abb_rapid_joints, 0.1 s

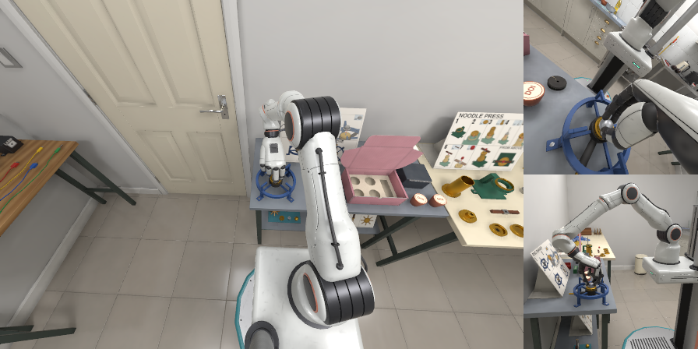R joints -14 47 80 -33 112 150, 537 112 99, -5 -2 -100, -99 -11 5, 16, tips 23 45 176, 34 80 178, 9 85 178, -14 60 80, -31 60 72. Torso joints 573. Base. Camera 16 160 829, 58 3 -81, 5 -100 0
MoveAbsJ [-13.9,47.4,80.3,-32.5,112.0,150.2], vmax, fine, tool0;
g_MoveTo 15.9;
Set_thumb [22.7,45.4,176.4];
Set_index [33.6,80.3,178.1];
Set_middle [8.6,85.1,177.6];
Set_ring [-14.5,60.3,79.7];
Set_little [-31.3,59.6,72.1];
Set_torso [572.9];
Set_base [0.0,0.0,0.0];

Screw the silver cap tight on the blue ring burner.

MoveAbsJ [-9.1,46.0,82.6,-20.4,107.4,163.8], vmax, fine, tool0;
g_MoveTo 1.1;
Set_thumb [22.7,52.5,174.4];
Set_index [32.6,77.3,177.0];
Set_middle [8.6,82.1,176.6];
Set_ring [-14.8,60.7,79.6];
Set_little [-30.8,59.5,71.9];
Set_base [0.0,0.1,0.0];
